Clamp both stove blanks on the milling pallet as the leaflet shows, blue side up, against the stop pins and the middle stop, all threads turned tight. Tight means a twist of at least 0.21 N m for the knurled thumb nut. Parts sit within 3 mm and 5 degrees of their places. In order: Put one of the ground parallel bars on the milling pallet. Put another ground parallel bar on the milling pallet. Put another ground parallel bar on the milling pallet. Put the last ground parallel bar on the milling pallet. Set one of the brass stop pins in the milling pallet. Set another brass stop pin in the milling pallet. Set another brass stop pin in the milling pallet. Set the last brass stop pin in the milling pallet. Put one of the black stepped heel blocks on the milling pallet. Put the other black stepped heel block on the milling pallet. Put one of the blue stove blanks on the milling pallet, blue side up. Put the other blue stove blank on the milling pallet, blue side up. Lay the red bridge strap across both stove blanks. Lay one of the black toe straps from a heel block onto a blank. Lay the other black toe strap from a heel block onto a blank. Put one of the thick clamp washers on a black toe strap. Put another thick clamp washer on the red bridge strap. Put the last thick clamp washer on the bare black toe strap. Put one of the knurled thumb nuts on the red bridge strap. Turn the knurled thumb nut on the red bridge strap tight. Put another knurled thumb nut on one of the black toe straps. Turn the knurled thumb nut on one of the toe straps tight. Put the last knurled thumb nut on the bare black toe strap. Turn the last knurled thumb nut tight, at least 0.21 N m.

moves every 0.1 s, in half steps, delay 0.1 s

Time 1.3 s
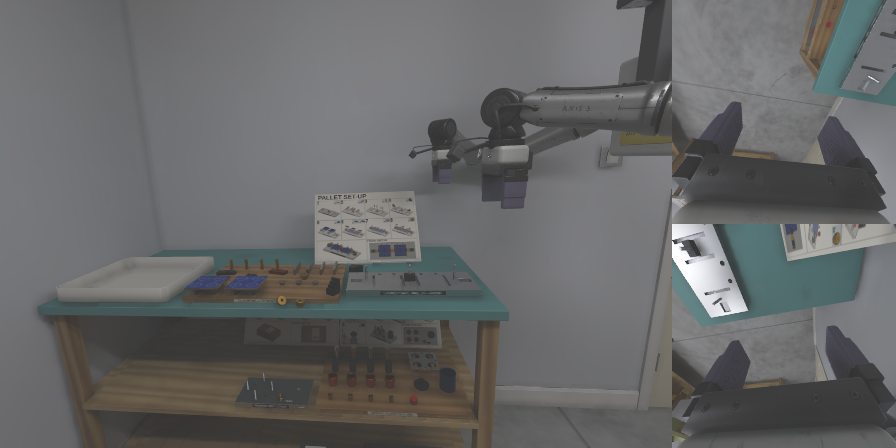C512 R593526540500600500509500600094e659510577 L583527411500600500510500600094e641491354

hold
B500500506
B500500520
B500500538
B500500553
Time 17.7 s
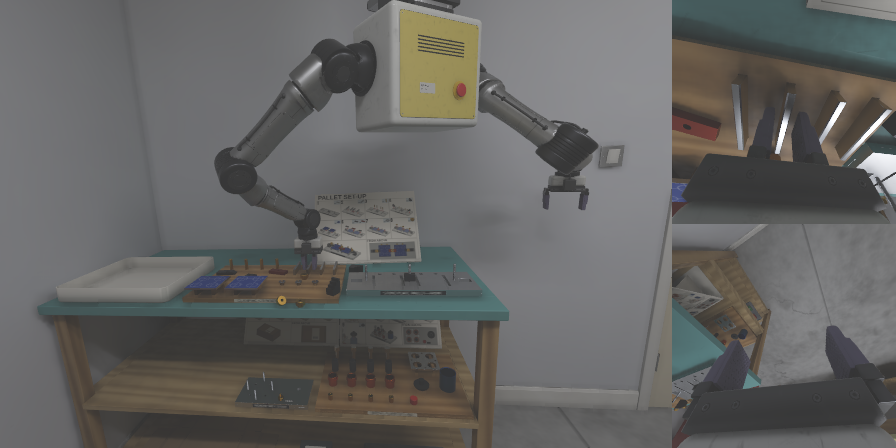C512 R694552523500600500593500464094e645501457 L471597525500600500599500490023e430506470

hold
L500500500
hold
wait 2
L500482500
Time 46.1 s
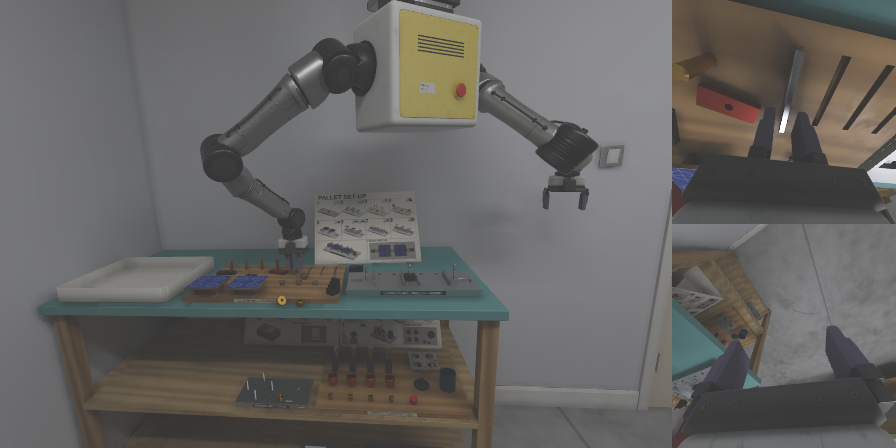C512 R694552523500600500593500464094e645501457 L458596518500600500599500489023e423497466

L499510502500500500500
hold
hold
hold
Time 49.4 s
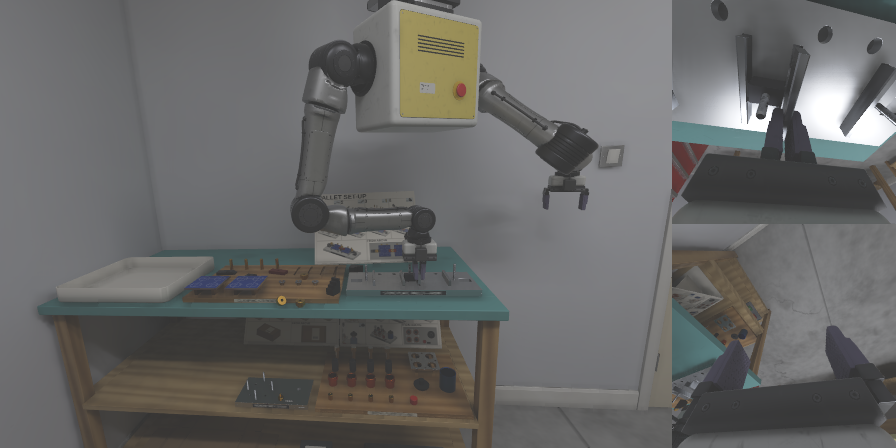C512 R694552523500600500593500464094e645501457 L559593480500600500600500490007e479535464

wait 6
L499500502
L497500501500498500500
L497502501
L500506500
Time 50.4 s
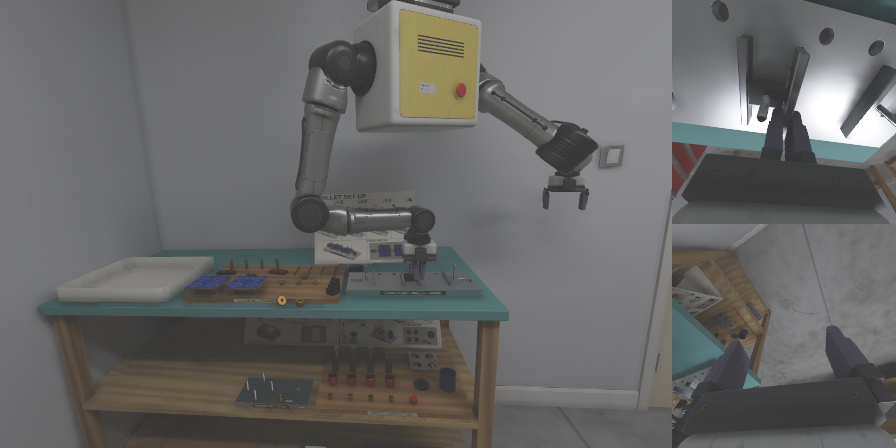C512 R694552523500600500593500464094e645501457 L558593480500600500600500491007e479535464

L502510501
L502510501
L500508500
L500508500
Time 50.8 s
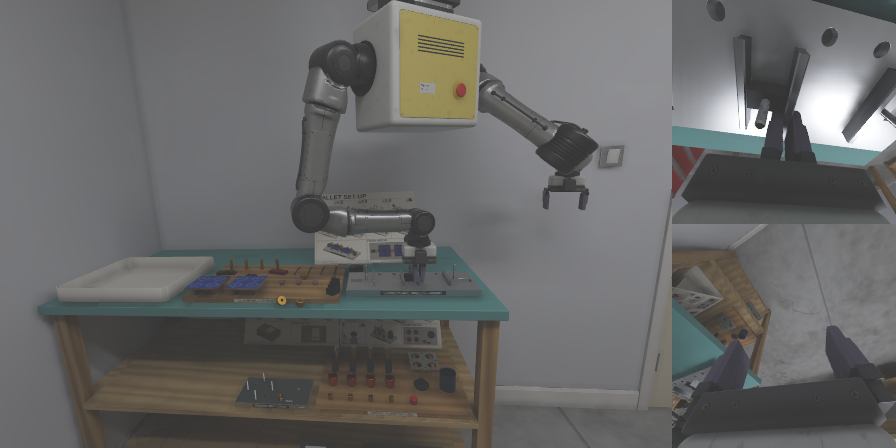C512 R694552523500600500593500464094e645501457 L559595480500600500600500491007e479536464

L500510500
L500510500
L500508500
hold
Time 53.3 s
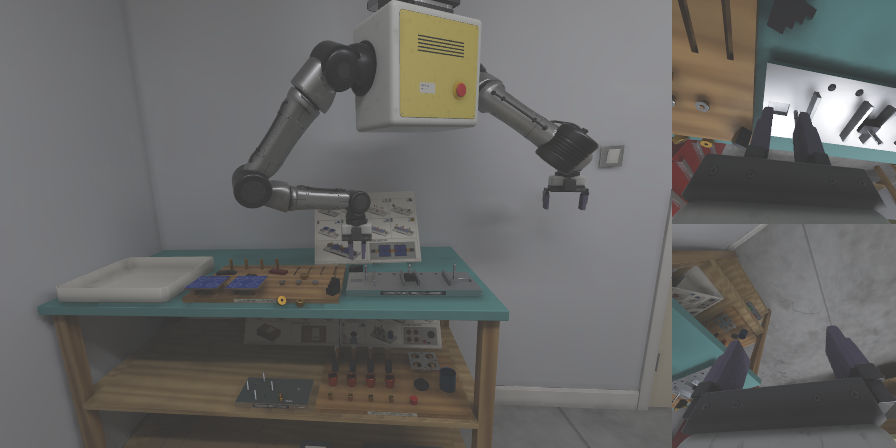C512 R694552523500600500593500464094e645501457 L510581501500600500600500491027e441516468

L372502554e436432495
L372502554e443436495
L372502554e452440496
L374502555e461444498
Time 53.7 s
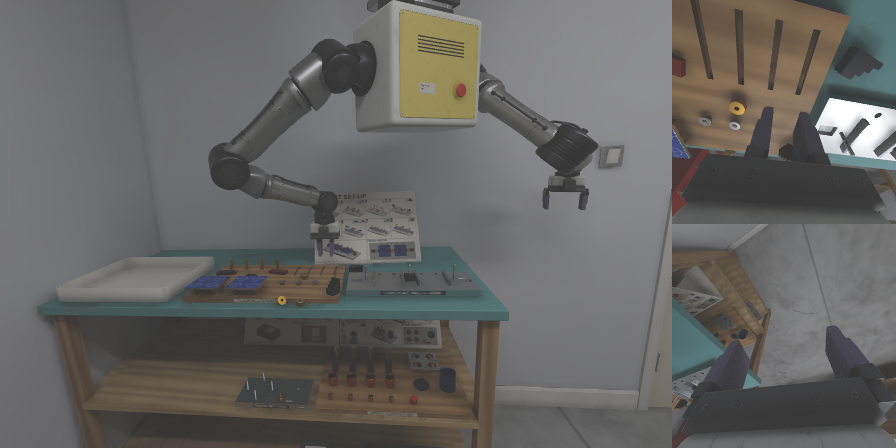C512 R694552523500600500593500464094e645501457 L484581513500600500600500491027e427503467

L374502555e467450502
L372502554
L374502555
L382502551
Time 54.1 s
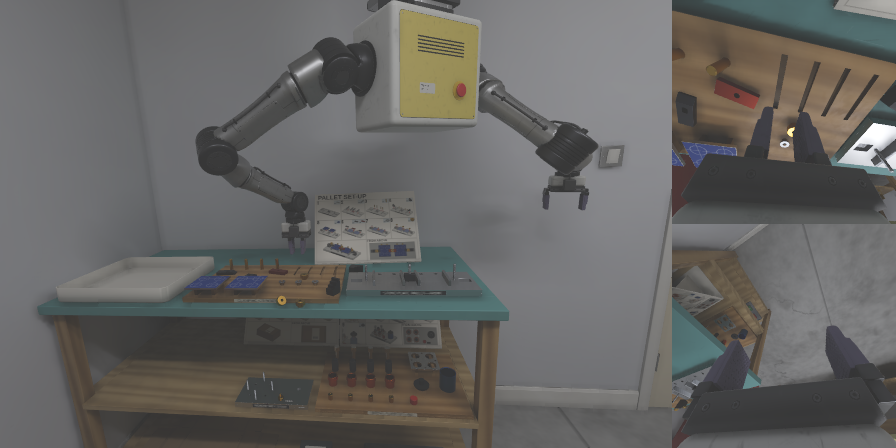C512 R694552523500600500593500464094e645501457 L458582524500600500600500491027e420492467

L398508545
L432520529
L469532513
L493526503
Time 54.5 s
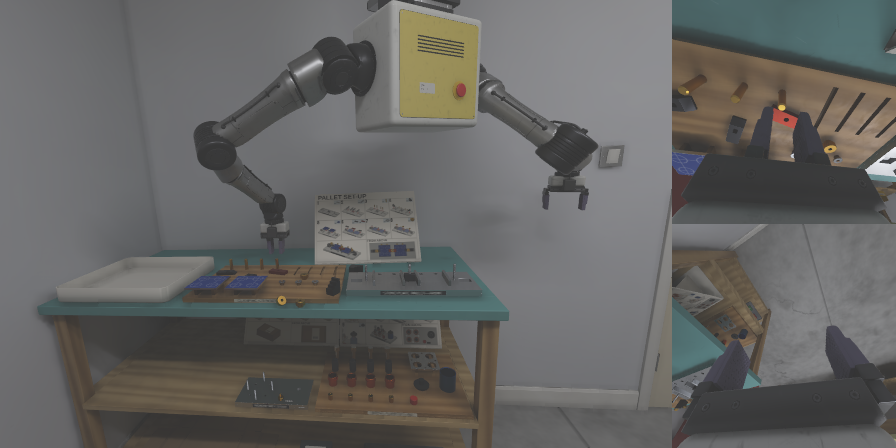C512 R694552523500600500593500464094e645501457 L440584532500600500600500491027e418489470

hold
hold
hold
hold
hold
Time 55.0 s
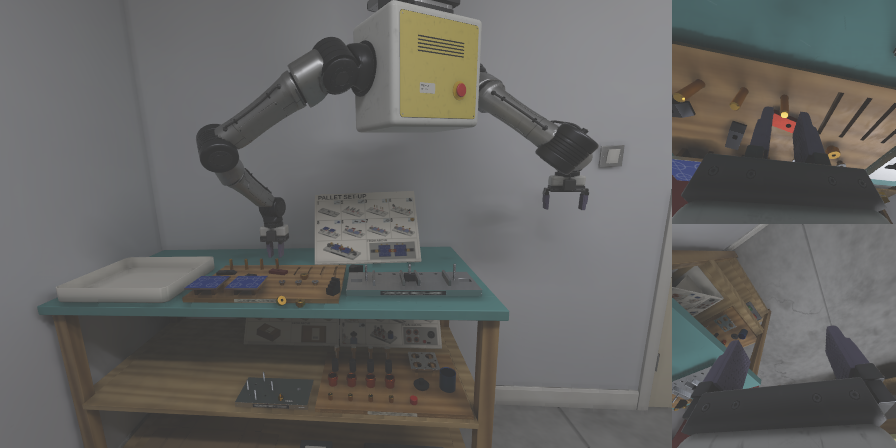C512 R694552523500600500593500464094e645501457 L440587532500600500600500491027e419490471

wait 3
L499514502
L499528504
L502536504
L501530503501502498472
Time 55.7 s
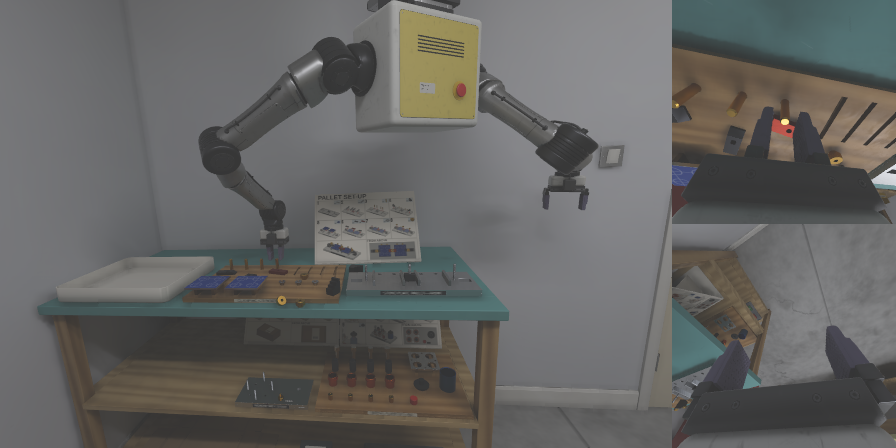C512 R694552523500600500593500464094e645501457 L440590532500600500600500491027e420492472

L500520500
L498510499500500500500
hold
hold
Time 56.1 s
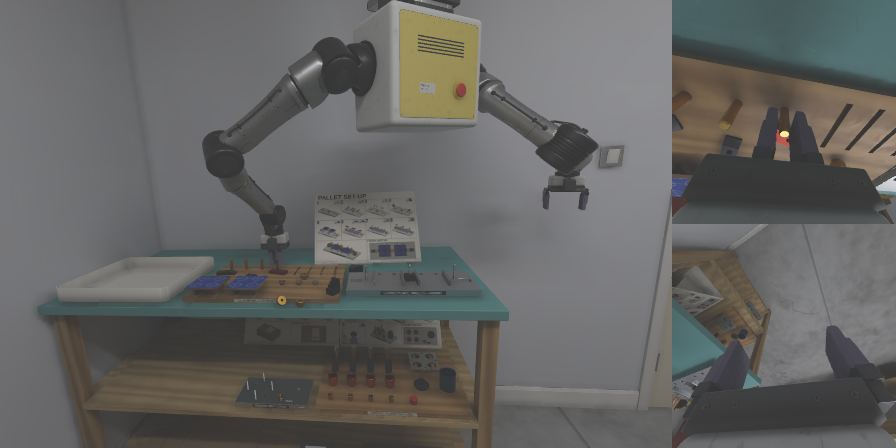C512 R694552523500600500593500464094e645501457 L440594532500600500600500491013e422494473

hold
hold
hold
L502482501
L506462499e484476494
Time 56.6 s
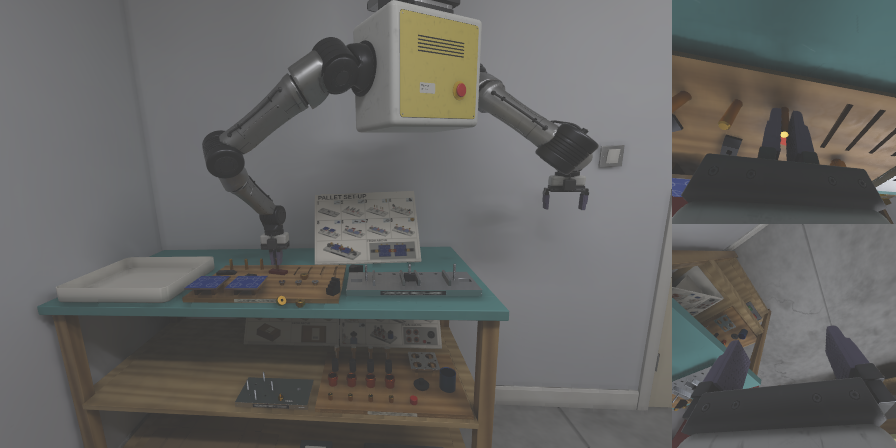C512 R694552523500600500593500464094e645501457 L440594532500600500600500491011e422495473

L529448493500506500500
L557450483500514500500
L594468471500524500500
L613488465500528500500
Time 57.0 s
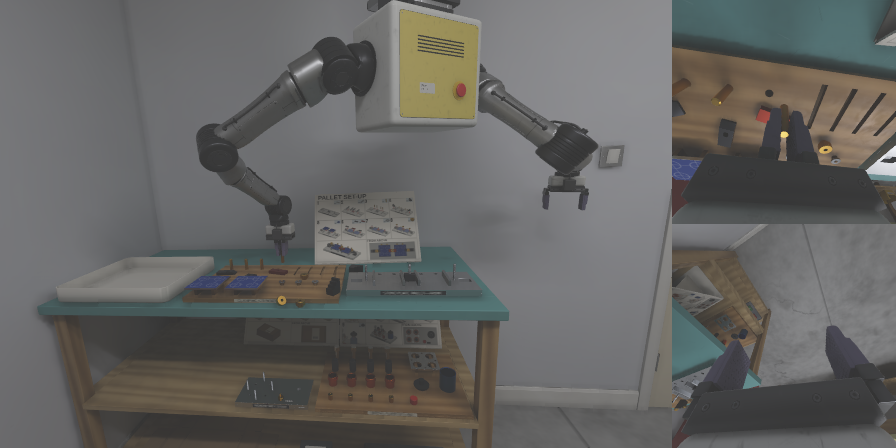C512 R694552523500600500593500464094e645501457 L448584530500600500599500484011e419490471

L625498464498530499500
L625498464498530499500
R500500500 L624498466500530500500
L625498464500530500500e533542527
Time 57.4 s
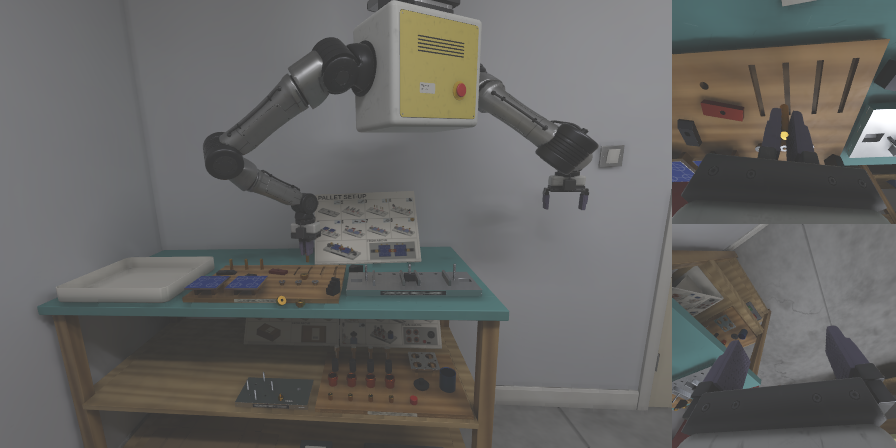C512 R694552523500600500593500464094e645501457 L473583523500600500593500464011e422495472

L625498464500530500500e539544531
L623496464500530500500e545548533
L622498462498530499500e554554534
L624498463498530499500e562556537
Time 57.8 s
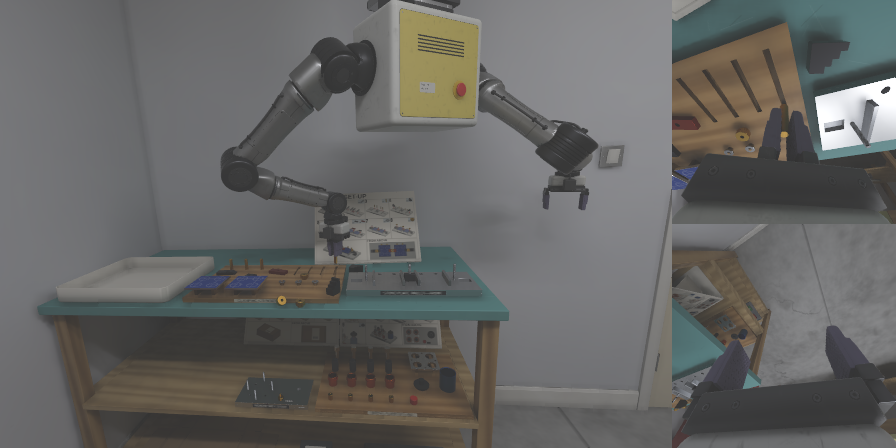C512 R694552523500600500593500464094e645501458 L498583515500600500583500444011e430505477

L625496464500530500500e571556538
L623498464500530500500e576554537
L606508468500526500500e575550531
L584520475500520500500e566540523
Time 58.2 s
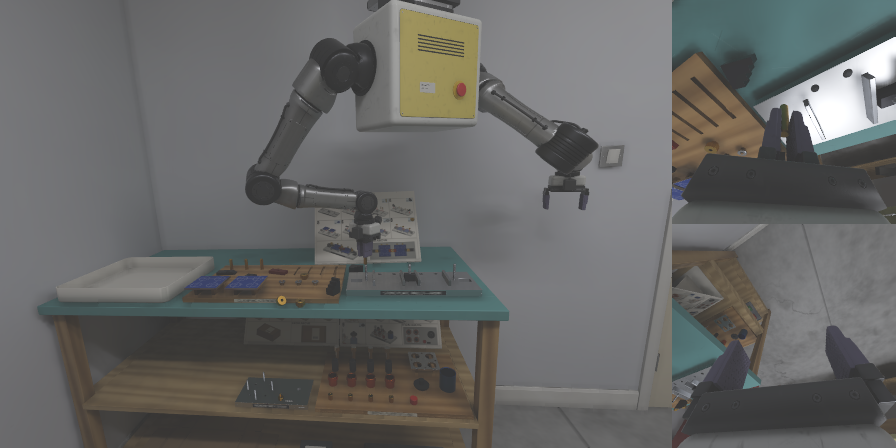C512 R694552523500600500593500464094e645501457 L523583507500600500570500428011e445516485

L549530485500512500500
L521534495
L503524499
hold
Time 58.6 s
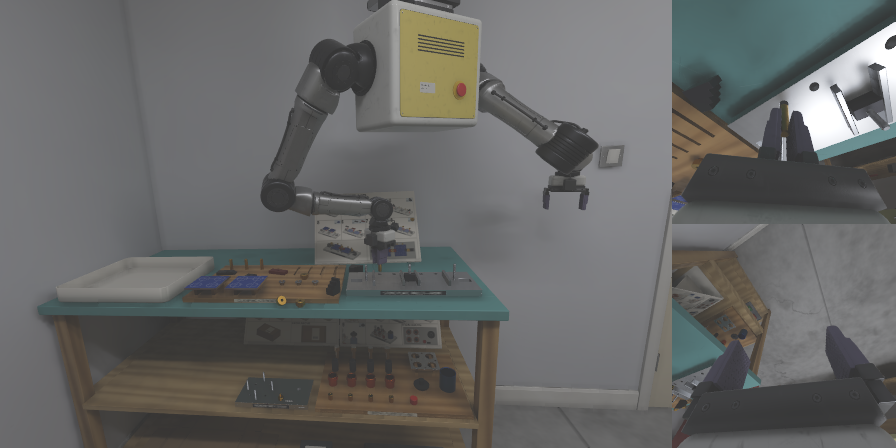C512 R694552523500600500593500464094e645501457 L532589505499600500564500423011e455522488

hold
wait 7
L498500499
L497502498
hold
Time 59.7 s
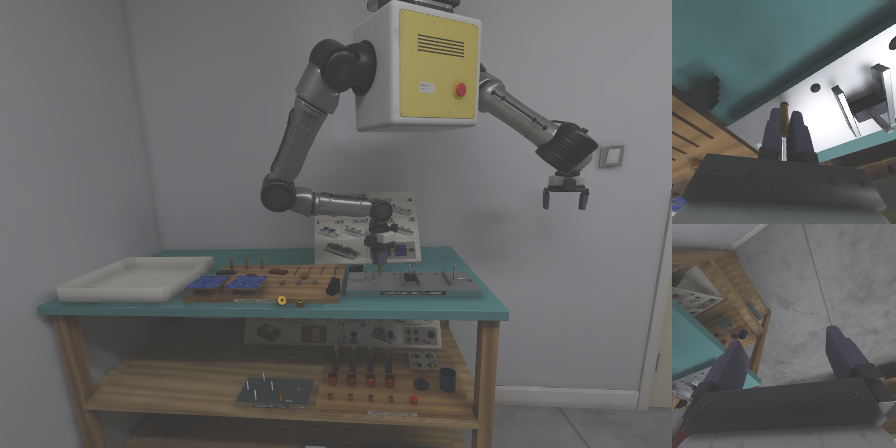C512 R694552523500600500593500464094e645501457 L532589505500600500564500423011e455523487

L500504500
L500506500
L500510500
L500510500
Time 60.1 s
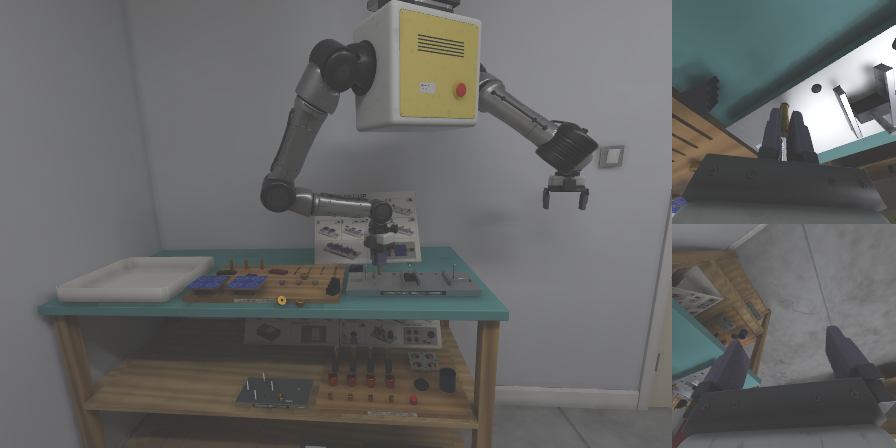C512 R694552523500600500593500464094e645501457 L532590505500600500564500423011e455523487

L500510500
L500508500
L500508500501500498500
L500510500
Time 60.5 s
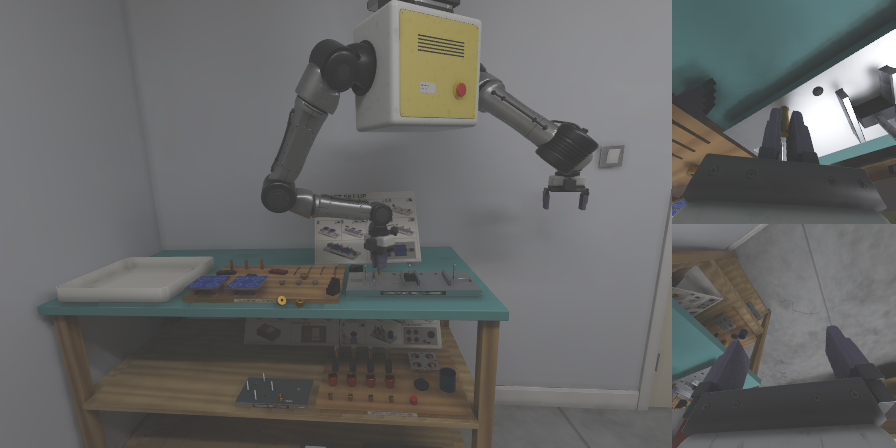C512 R694552523500600500593500464094e645501457 L532592505500600500564500423011e455523487

hold
L500504500
hold
hold
L500500500500500500510
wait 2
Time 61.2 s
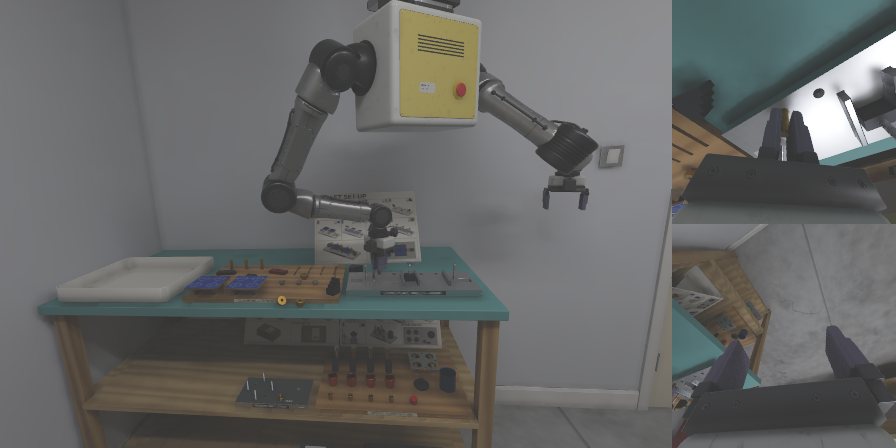C512 R694552523500600500593500464094e645501457 L532593504500600500564500423011e456523486

hold
hold
hold
L500490500
L500472500
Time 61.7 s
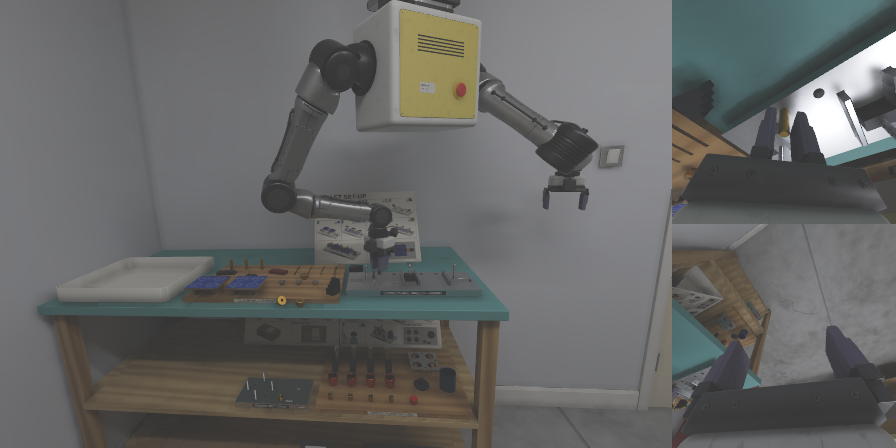C512 R694552523500600500593500464094e645501457 L532593504500600500564500423021e456523486

L491456503500502500500
L474446507500506500500
L443456517500512500507e445460514
L407478527499520502500
